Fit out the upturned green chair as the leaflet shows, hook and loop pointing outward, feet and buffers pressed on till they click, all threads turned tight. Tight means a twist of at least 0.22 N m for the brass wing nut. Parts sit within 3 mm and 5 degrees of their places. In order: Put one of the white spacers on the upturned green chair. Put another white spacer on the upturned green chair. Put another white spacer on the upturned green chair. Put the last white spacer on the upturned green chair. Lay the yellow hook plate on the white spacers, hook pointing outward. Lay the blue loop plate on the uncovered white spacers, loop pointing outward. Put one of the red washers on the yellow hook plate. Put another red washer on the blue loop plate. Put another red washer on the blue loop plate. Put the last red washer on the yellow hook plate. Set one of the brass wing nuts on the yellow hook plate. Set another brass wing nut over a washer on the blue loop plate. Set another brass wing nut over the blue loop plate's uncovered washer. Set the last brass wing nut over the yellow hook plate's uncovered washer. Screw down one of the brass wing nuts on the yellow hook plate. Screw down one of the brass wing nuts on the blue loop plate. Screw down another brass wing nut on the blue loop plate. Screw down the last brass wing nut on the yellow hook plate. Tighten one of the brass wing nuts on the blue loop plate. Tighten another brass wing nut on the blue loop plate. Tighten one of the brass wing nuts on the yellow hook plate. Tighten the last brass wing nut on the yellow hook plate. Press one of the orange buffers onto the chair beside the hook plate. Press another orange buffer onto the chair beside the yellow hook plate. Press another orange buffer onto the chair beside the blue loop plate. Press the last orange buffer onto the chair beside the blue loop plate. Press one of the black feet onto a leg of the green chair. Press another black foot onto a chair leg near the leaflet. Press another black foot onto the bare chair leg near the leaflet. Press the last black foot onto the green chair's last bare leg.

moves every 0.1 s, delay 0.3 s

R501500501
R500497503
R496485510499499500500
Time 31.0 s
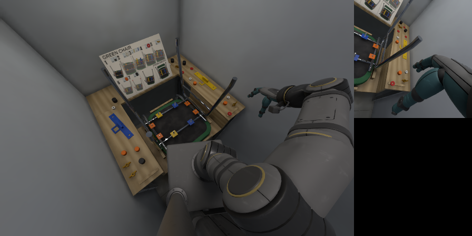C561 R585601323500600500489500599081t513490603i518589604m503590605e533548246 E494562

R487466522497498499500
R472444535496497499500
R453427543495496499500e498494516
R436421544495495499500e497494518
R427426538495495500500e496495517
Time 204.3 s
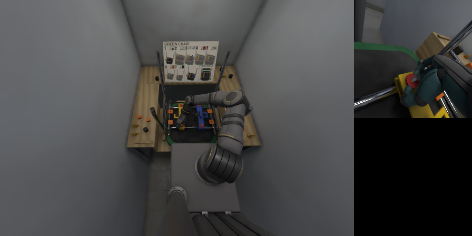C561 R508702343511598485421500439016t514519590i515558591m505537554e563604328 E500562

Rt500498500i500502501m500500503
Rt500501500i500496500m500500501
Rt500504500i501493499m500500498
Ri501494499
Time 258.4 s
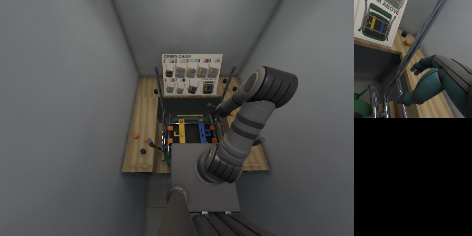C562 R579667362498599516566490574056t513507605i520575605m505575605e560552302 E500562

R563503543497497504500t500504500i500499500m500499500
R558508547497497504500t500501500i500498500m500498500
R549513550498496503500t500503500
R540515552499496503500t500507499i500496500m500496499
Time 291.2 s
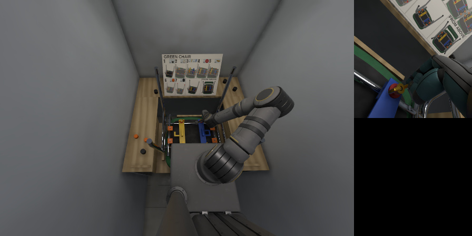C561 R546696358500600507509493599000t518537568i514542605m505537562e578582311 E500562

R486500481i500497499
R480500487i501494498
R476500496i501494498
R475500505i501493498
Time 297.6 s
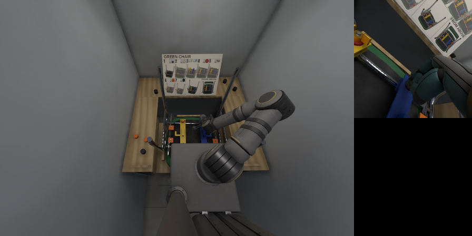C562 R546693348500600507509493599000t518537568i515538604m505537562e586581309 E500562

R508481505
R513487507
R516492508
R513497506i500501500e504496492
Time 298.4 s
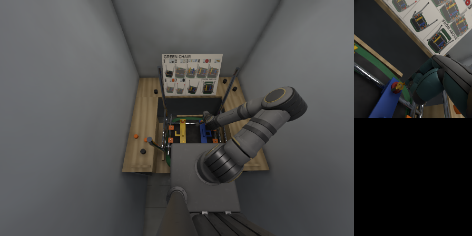C562 R551686351500600507509493599000t518537568i515538604m505537562e585573304 E500562

hold
R500500502
R494504508
R488509515
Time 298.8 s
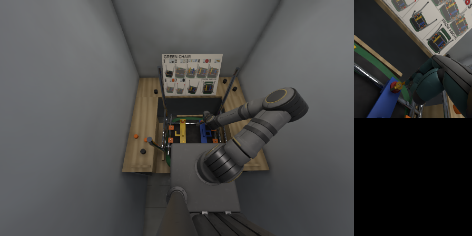C562 R551686351500600507509493599000t518537568i515539604m505537562e585573304 E500562

R488513515
R492515510
R498515506
R501514504
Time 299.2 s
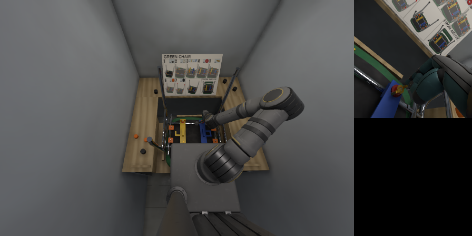C562 R549688354500600507509493599000t518537568i515539604m505537562e584574306 E500562

R506510505
R510505505
R513502503
R514500501
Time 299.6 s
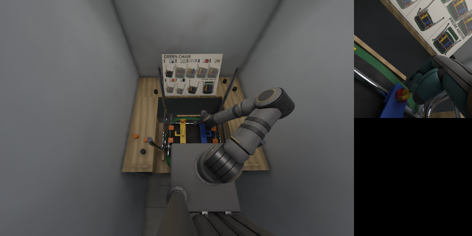C562 R548693356500600507509493599000t518537568i515539604m505537562e584579309 E500562

R513500499
R511500497e507500492
R508500497e506500494
Re504500496
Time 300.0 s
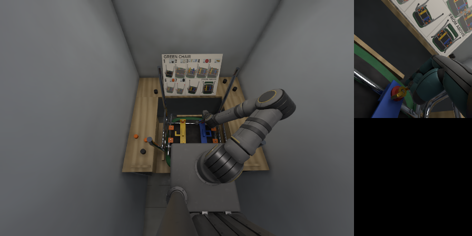C562 R552693357500600507509493599000t518537568i515539604m505537562e585580309 E500562

hold
Ri500502501
hold
hold
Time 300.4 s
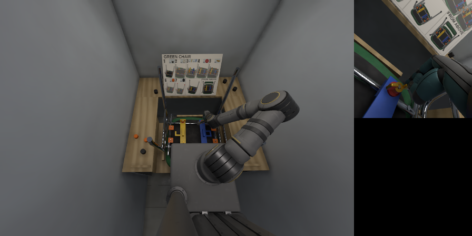C562 R554693356500600507509493599000t518537568i515539604m505537562e587580307 E500562

R503499496
R506498491
R507498486i500499500
R505498484
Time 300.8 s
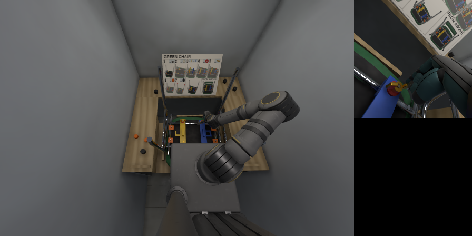C562 R554694356500600507509493599000t518537568i515541605m505537562e587580307 E500562

R501499483i500497499
R497499484i500496499
R493499485
R490499487i500496499
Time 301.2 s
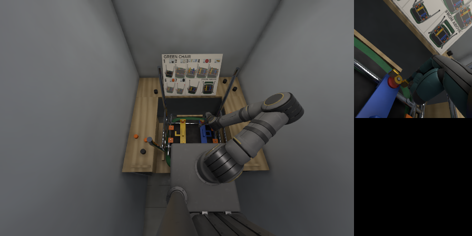C562 R556693352500600507509493599000t518537568i514543605m505537562e588579304 E500562

R486500490e500503503
R484500494i501495498e499505505
R483500499
R483500503i500498499
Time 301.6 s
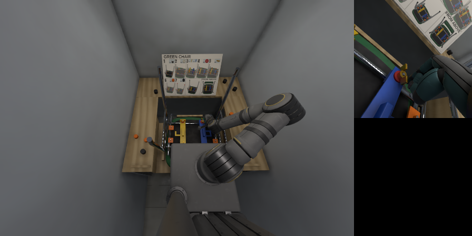C562 R554693347500600507509493599000t518537568i514542605m505537562e589579304 E500562

R485500508i500498499
R487500512i500498499
R491500515i500499500
R494500516i500501500
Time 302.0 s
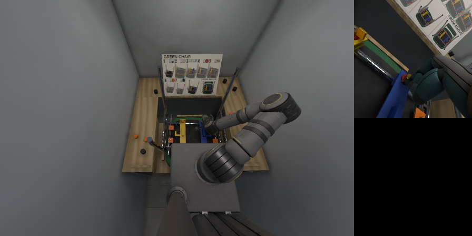C562 R549693347500600507509493599000t518537568i515537603m505537562e588580306 E500562

R499501517
R503501516i499504501
R508501515
R512501513i498506503
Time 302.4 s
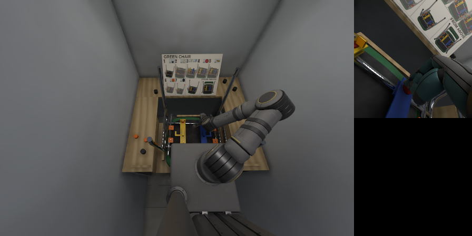C562 R546693351500600507509493599000t518537568i516534602m505537562e586581309 E500562

R515501510i498506503
R517501506i498506503
R517500501i498506502
R516500497i498506502e509499490
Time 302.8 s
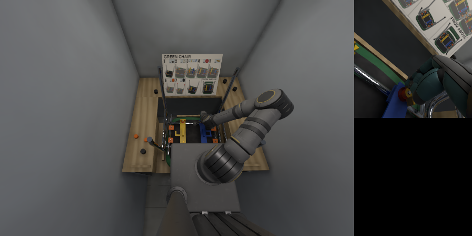C561 R543697357500600506509494599000t518537568i515536603m505537562e580584311 E500562

R512500496e507499492
R507500497i499504501e505500494
Ri499501500e502500498
hold
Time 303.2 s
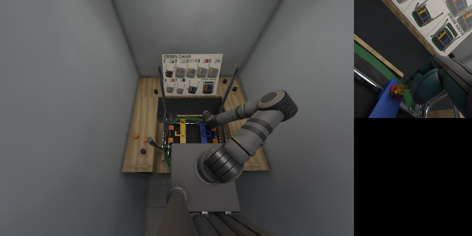C561 R548697357500600507509493599000t518537568i514542605m505537562e581583309 E500562

Ri500499500
hold
hold
R503500497i500498499
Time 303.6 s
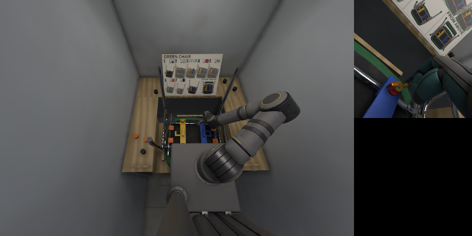C562 R554694355500600507509493599000t518537568i514543605m505537562e588580306 E500562

R505500494
R507499491i500499500
R506499489i501495498
Ri500497499
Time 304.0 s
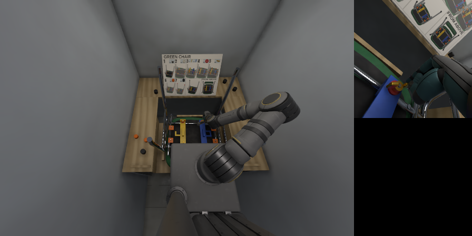C562 R554694355500600507509493599000t518537568i514543605m505537562e588580306 E500562

Ri500496499
Ri500497499
hold
R500500499
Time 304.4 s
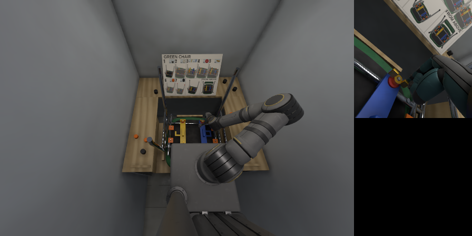C562 R556694352500600507509493599000t518537568i514542605m505537562e589580304 E500562

Ri500498499
Ri500496499
R500499495
R499499491
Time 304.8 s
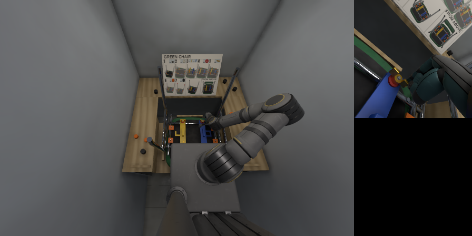C562 R556694352500600507509493599000t518537568i514542605m505537562e589580304 E500562

R496499487i501495498
R493499487
R490499489
R487499491
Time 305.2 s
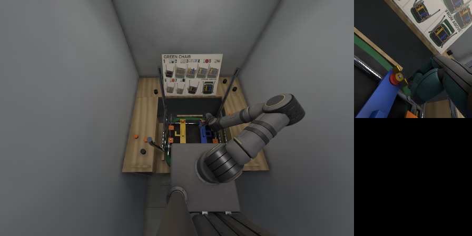C563 R557700345500600507509493599000t518537568i514541605m505537562e590586298 E500562

R485500494i500498499e498504505
R485500497e497505506
R487500501e497504506
R491500503i500499500e497502505
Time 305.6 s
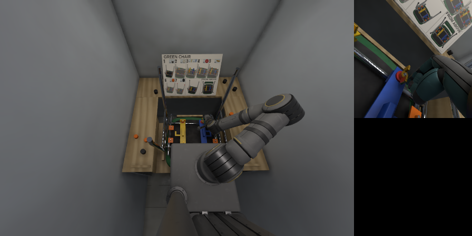C563 R554699342500600507509493599000t518537568i515540604m505537562e590586298 E500562

Re497501504
hold
Ri500498499
R499499502i500499499
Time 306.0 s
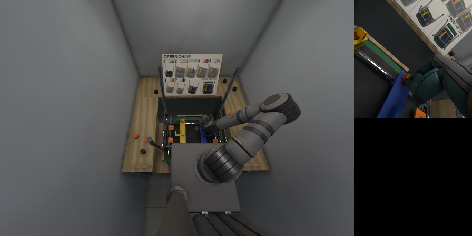C562 R549693347500600506509494599000t518537568i515539604m505537562e589581305 E500562

hold
Ri499502500
R500498501i499503501
R501491502i499504501
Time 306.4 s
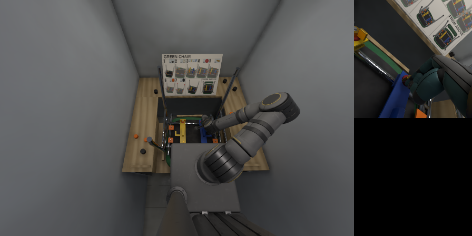C562 R549693347500600507509494599000t518537568i515536603m505537562e588581306 E500562

R501481505i499505502
R503471513500503500500e491471491
R505466520499507501500i500501501
R511467523500511501500i500500501
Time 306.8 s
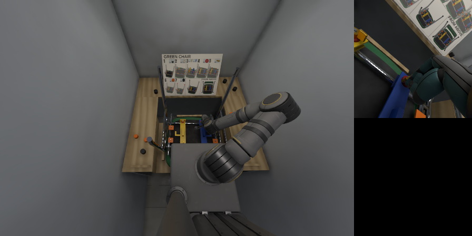C562 R549692347500600507509493599000t518537568i515537603m505537562e588580306 E500562

R516471522500513500500
R512478515500512499500
R506484508500510499500
R501490502
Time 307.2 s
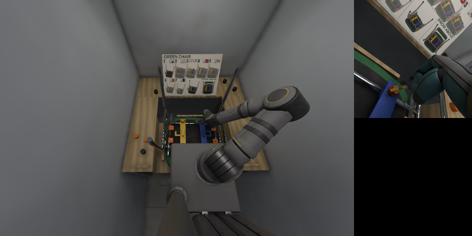C562 R551682353500600506516494598000t518537568i514541605m505537562e584571303 E500562

R500495500
hold
hold
hold
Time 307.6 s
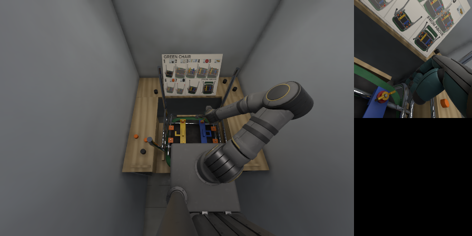C562 R553677355501600506526494596000t518537568i515541605m505537562e580565302 E500562

B496500500
B485500500
B469500500
B455500500
B446500500
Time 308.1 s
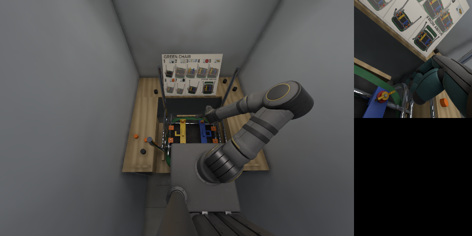C562 R553677355501600506526494596000t518537568i515541605m505537562e580564301 E500562

B443500500
B446499500
B455499500
B469500500
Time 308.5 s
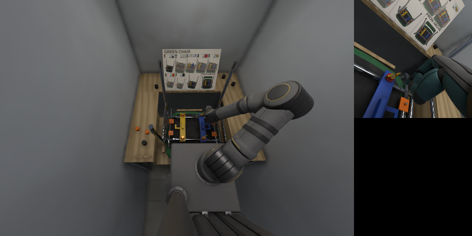C562 R552681350502600506528494596000t518537568i515541605m505537562e578569296 E500562

B485500500
hold
hold
hold
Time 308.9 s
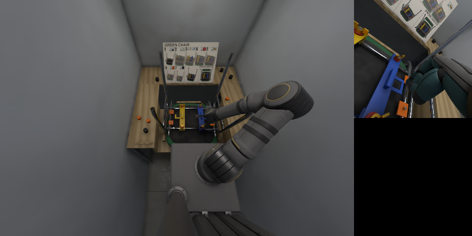C562 R549680355501600507527493596000t518537568i515540605m505537562e576568302 E500562

hold
hold
hold
R500500500500504500500
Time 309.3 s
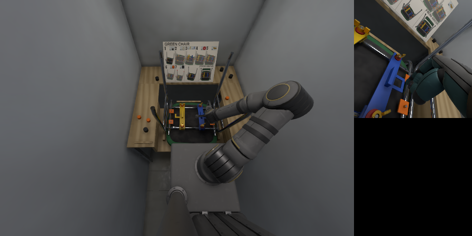C562 R549681356501600506527494596000t518537568i515540605m505537562e576568302 E500562

R500500500499508500500
R499500498499513499500
R498500497498517499500
R496501493497520498500
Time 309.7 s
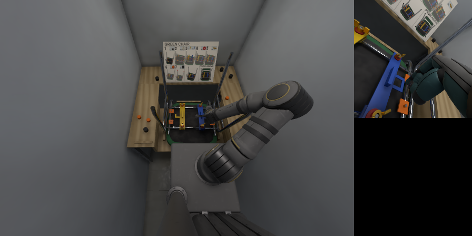C562 R556681355502600506529494596000t518537568i515540605m505537562e582568301 E500562

R495503488497523499500
R493506481498524499500e492511517
R493508476500524498500e495516518
R493511472501523498500
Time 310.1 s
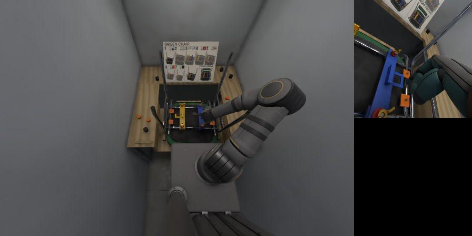C562 R555681353503600504545495589000t518537568i515540605m505537562e579568304 E500562

R494513472502520498500
R496516477501517498500
R497517484501512498500
R499513491
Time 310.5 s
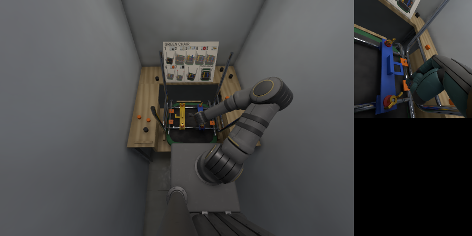C561 R554685347505600502567495574000t518537568i515540605m505537562e578574311 E500562

hold
R500503498500501500500
hold
R500500500
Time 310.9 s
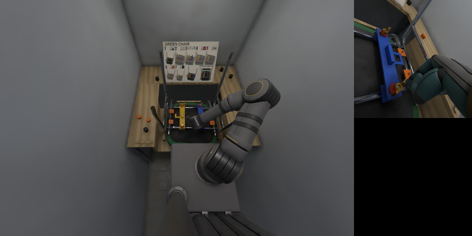C561 R553690342508600503576493565000t518537568i515540605m505537562e576581316 E500562

hold
R500500502
R498503510
R496507518
R496511517
R498514511
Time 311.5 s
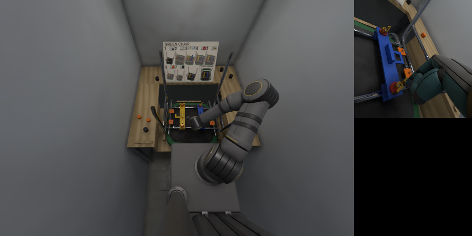C561 R553690342508600503576493564000t518537568i515540605m505537562e576582317 E500562

R501513506e502514505
R504510503
R509506501
R514503498
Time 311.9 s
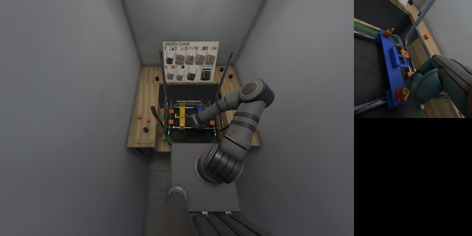C561 R552693346508600502576493564000t518537568i515540605m505537562e575584319 E500562

R516501493
R515500488
R510500484
R505499481
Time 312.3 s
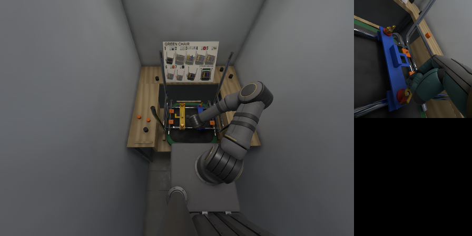C561 R548694348507600503576493565000t518537568i515540605m505537562e571585320 E500562

R499499480
R493499482
R487499485
R483500490i500497499
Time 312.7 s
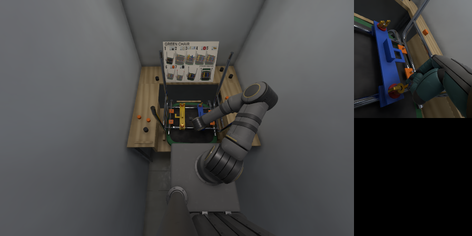C561 R551694343507600503576493565000t518537568i515540605m505537562e572583318 E500562

R481500496e493509508
R480500502e493510508
R482500509i501495498
R485500515i501494498
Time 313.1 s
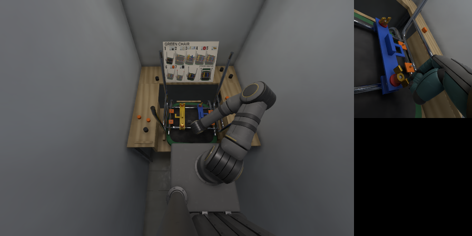C562 R554694337508600503576492565000t518537568i514544606m505537562e576585317 E500562

R491501519
R497501521i501496499
R504501520i500497499
R510500518i500499500
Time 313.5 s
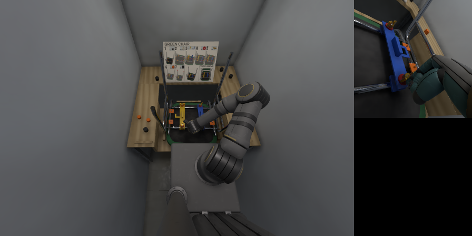C562 R548694338508600502576493565000t518537568i515540604m505537562e574587320 E500562

R515500513i500501500
R518500508
R520500501
R520500495i499503501
